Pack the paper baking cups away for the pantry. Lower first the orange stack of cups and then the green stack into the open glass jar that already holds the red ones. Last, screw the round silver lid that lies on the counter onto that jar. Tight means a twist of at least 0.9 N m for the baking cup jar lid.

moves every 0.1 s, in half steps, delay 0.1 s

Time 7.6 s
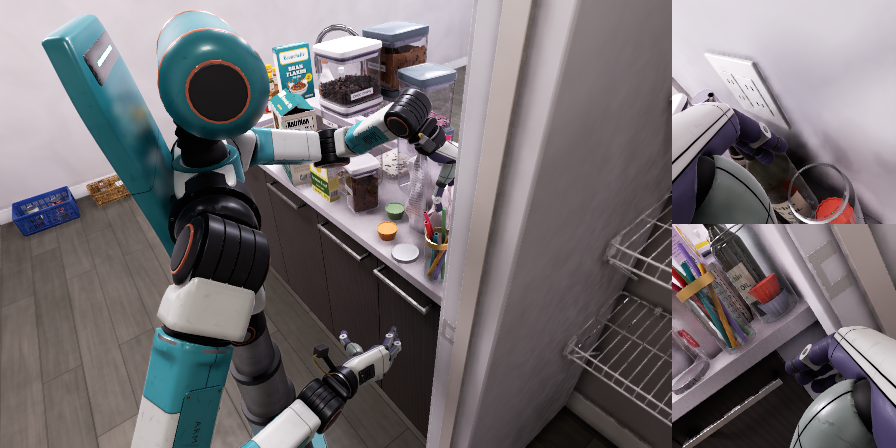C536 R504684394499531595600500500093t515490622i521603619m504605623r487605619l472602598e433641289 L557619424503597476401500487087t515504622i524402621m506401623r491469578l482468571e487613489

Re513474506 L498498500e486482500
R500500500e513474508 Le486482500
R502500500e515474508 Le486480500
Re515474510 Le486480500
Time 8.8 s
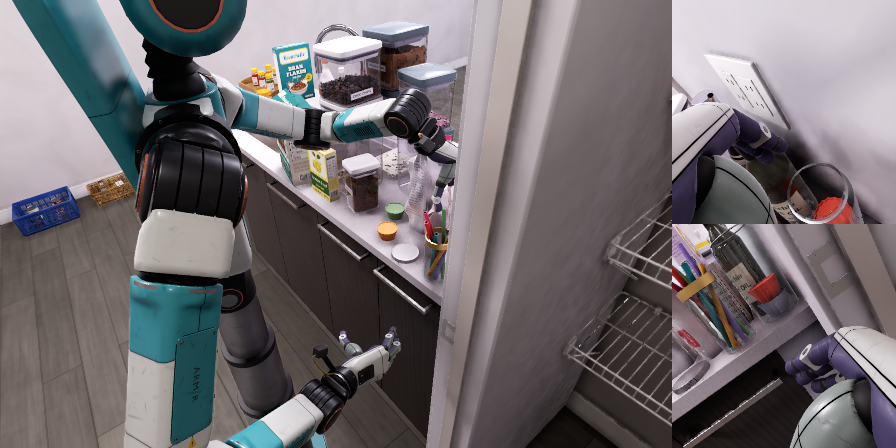C536 R504684394499531595600500501093t515490622i521603619m504605623r487605619l472602598e442622296 L557619423503597476401500487087t515504622i524402621m506401623r491469578l482468571e477598489

Re507486509 Le492488499
R500498500e505490507 L498498500e494490499
Re503492504 Le496492499
hold
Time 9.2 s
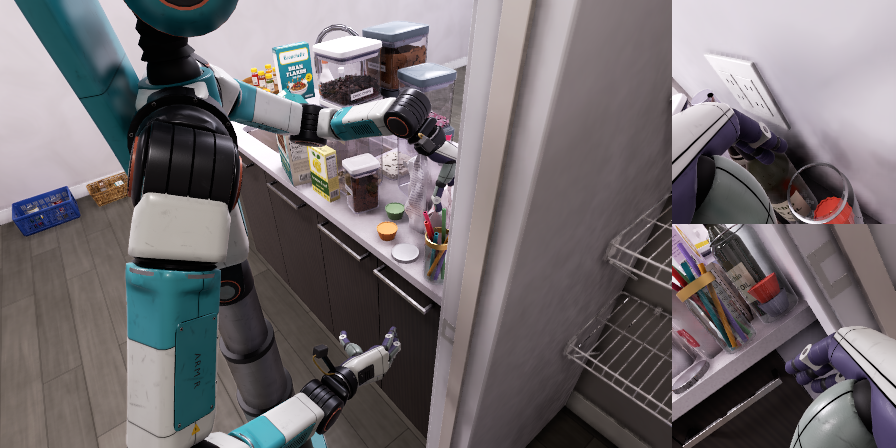C536 R504684394499531595600500500093t515490622i521603619m504605623r487605619l472602598e444620298 L557618423503597476401500487087t515504622i524402621m506401623r491469578l482468571e475597489

hold
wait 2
L504504499
L510512497
L521522497
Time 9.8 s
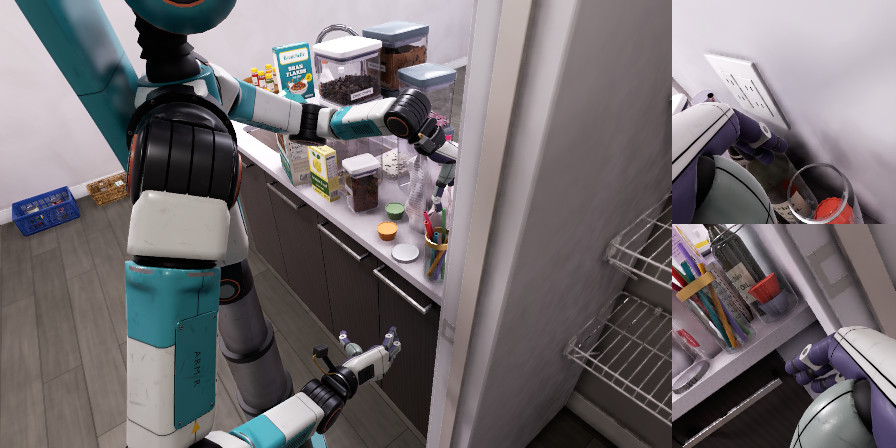C536 R504684394499531595600500500093t515490622i521603619m504605623r487605619l472602598e444620298 L557619423503597476401500487087t515504622i524402621m506401623r491469578l482468571e475596489

L527532493
L531540492
R498498500 L533542492
L531542494
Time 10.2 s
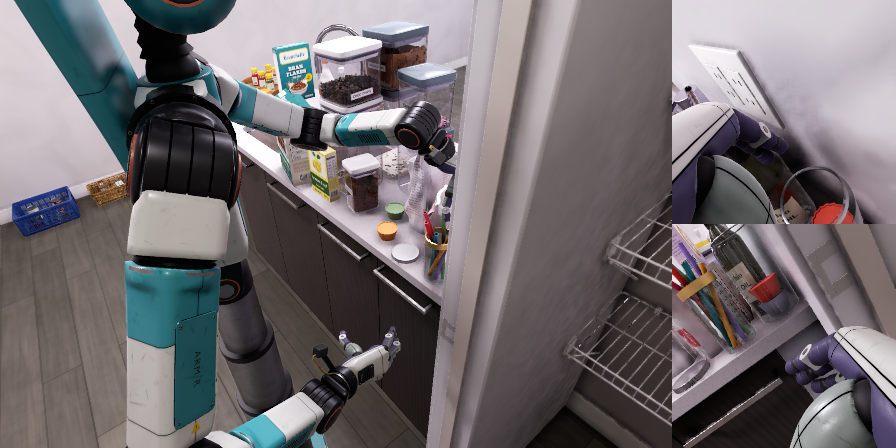C536 R503684394499531595600500501093t515490622i521603619m504605623r487605619l472602598e444620298 L564627422503597476401500487087t515504622i524402621m506401623r491469578l482468571e477599484

L523540495
L510536497
L504532499
L500530500
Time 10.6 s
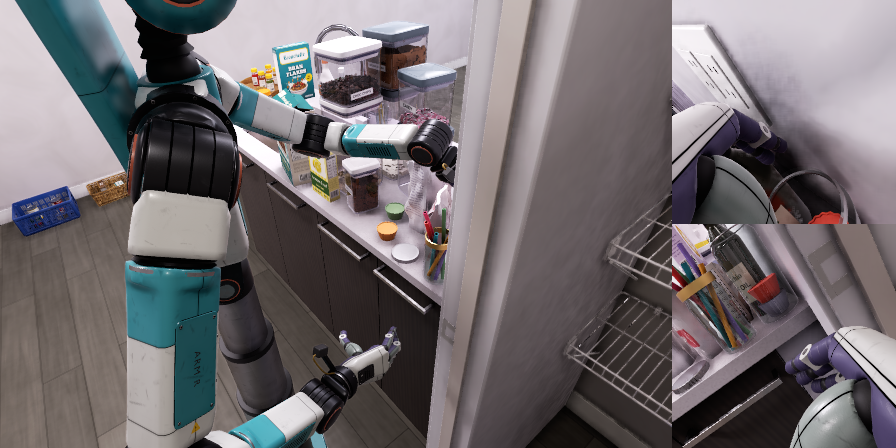C536 R504684394500531595600500500093t515490622i521603619m504605623r487605619l472602598e444620298 L568636421503597476401500487087t515504622i524402621m506401623r491469578l482468571e478601481

L500526500e494502497
L500518502
L498510502
hold
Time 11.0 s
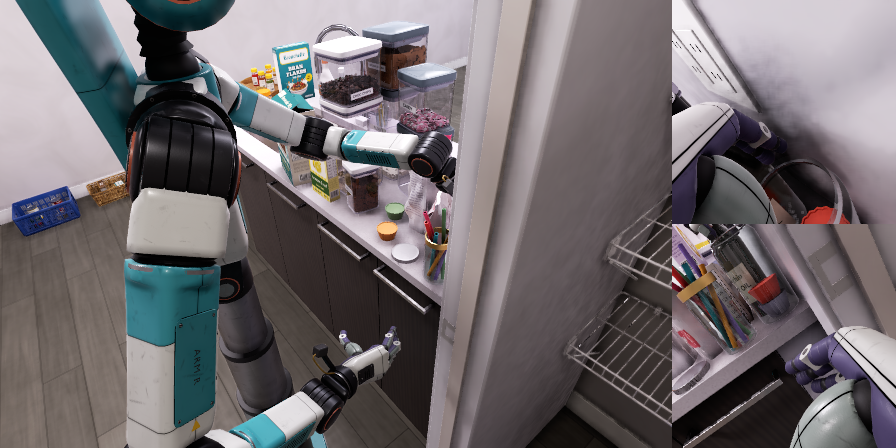C536 R504684394499531595600500500093t515490622i521603619m504605623r487605619l472602598e444619298 L568641421503597476401500487087t515504622i524402621m506401623r491469578l482468571e477602480

hold
Lt500499500i500502500m500502500
Lt500495500i500505501m500505500
Li500503501
Lt500495500m500505500
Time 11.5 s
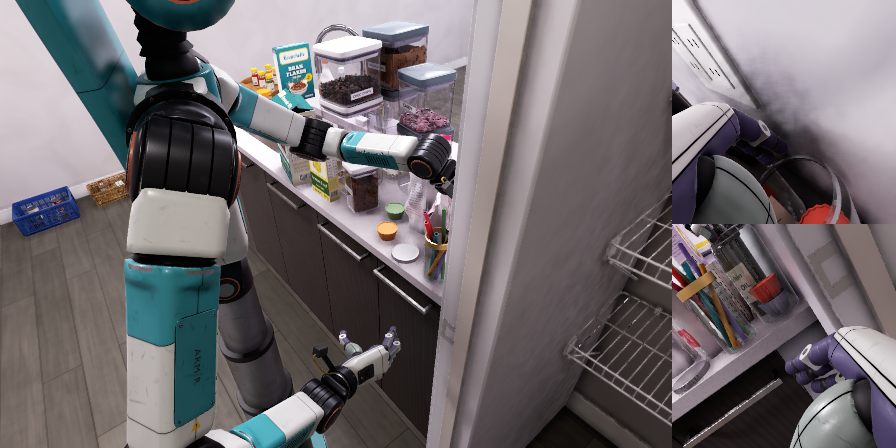C536 R503684394499531595600500500093t515490622i521603619m504605623r487605619l472602598e444619298 L568641421503597476401500487082t515501622i524405621m506404623r491469578l482468571e476602480

Lt500496500i500503501m501505500
Lt500496500m501505500
Lt500496500i500505501m500505500
L500500500t500497500i500505501m500505500
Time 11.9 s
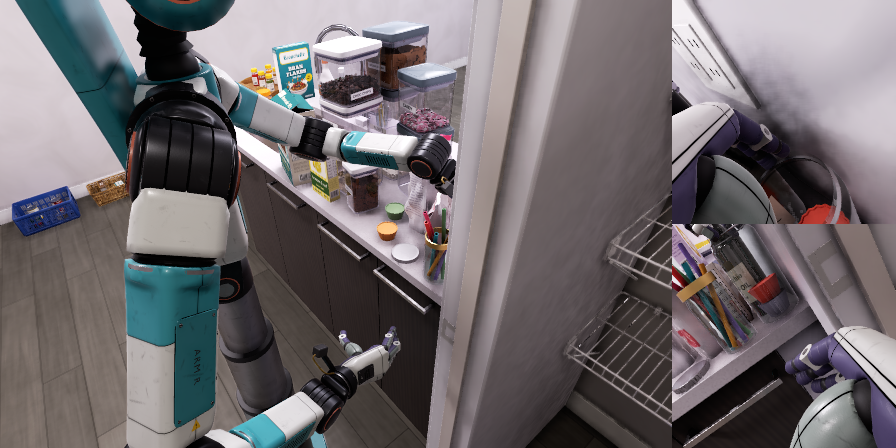C536 R503684394499531595600500501093t515490622i521603619m504605623r487605619l472602598e444619298 L568641421503597476401500487073t515496622i524408622m507409623r491469578l482468571e476602480

Lt500497500i500505501m500499500
Lt500499500i500499500m500499500
Lt500485499i499506500m500508499r500500498l501500499
Lt502468495i499516501m499519497r500501496l501501496
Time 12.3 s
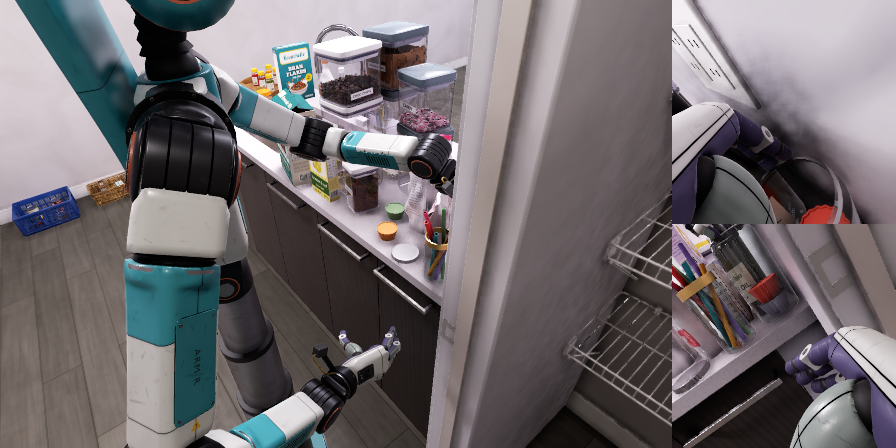C536 R503684394499531595600500501093t515490622i521603619m504605623r487605619l472602598e444619298 L568641421503597476401500487069t515494622i524410623m506410623r491469578l482468571e476602480

L498498500t503456489i498525500m499525495l502501496
L498494500r500501496l502501496
L498490500t503455487i498525499m500525495r500501496l502500496
L500482502i498524499r500501496l501500496
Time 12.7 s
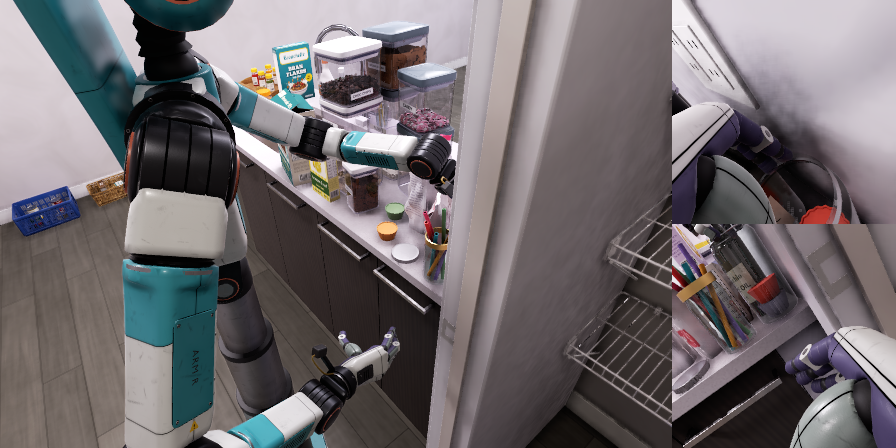C536 R503684394500531595600500500093t515490622i521603619m504605623r487605619l472602598e444619298 L568641421503597476401500487063t515492623i524413623m506414623r492470574l483469565e477602480

L499476504t504455486r500501496l501501496
L498480504i498522499r500501496l501501496
L498482502r500501496l501500496
Lr500501496
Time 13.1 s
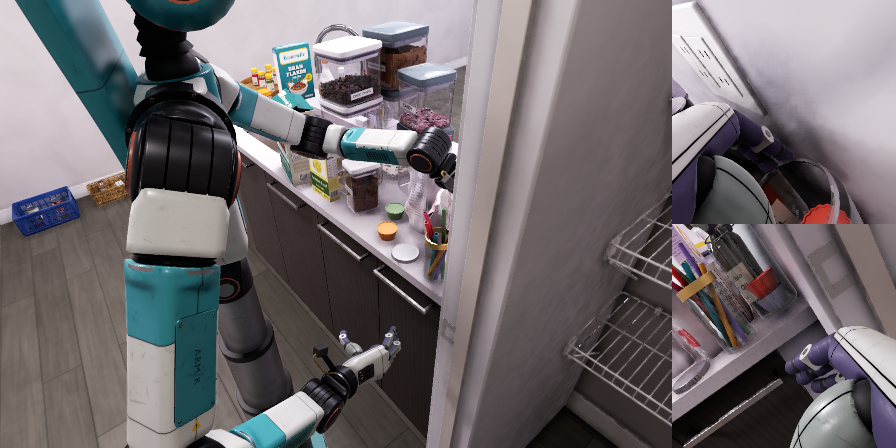C536 R504684394499531595600500501093t515490622i521603619m504605623r487605619l472602598e444619298 L568638422503597476401500487062t515491623i524414623m506414623r492471570l484470561e477601481

Lr500501496
L500496498r500500496l500500498
hold
hold
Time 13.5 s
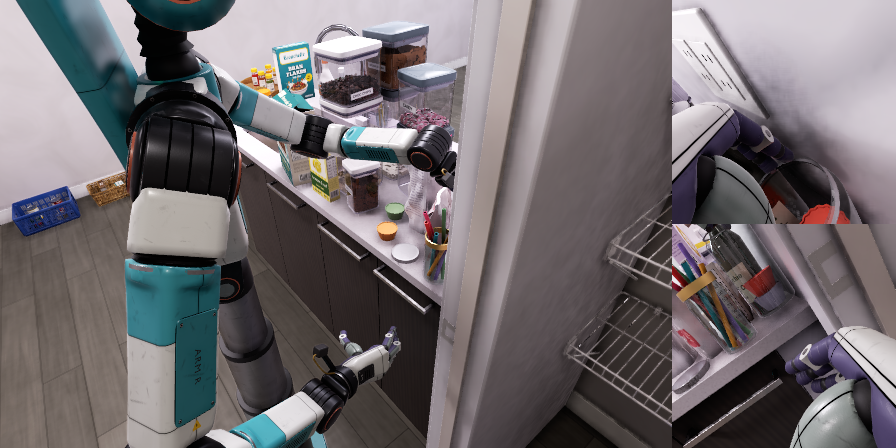C536 R504684394499531595600500501093t515490622i521603619m504605623r487605619l472602598e444619298 L568637422503597476401500487062t515491623i524414623m506414623r492472566l483469557e477601481

Lr500500497
hold
hold
hold
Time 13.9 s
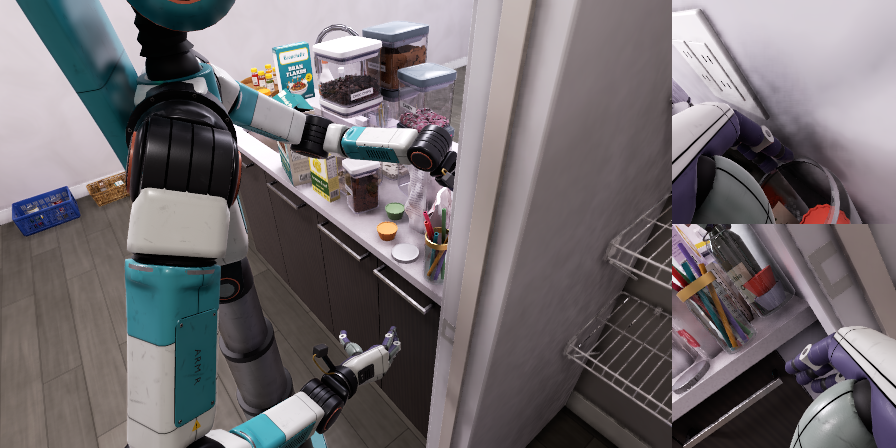C536 R504684394499531595600500501093t515490622i521603619m504605623r487605619l472602598e444619298 L568637422503597476401500487062t515491623i524414623m506414623r492472565l483469556e477601481

L491496495
L481496490
L468496482
L455494476
